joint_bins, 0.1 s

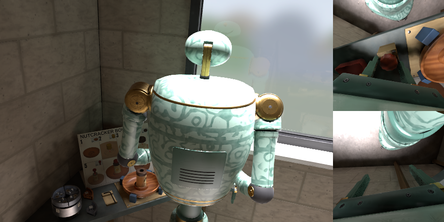R joints -25 4 -18 109 25 -98 49, 179 -157 38, 0 1 -100, 0 100 1, 110. L joints 6 15 -51 98 36 -101 87, 296 89 63, 17 2 -98, -7 100 1, 55. Torso joints 504. Base. Camera -941 53 953, 92 8 -38, 11 -99 5

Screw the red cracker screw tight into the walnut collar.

128 128 128 128 128 128 128 255 128 128 128 128 128 128 128 61 128 128 128 128
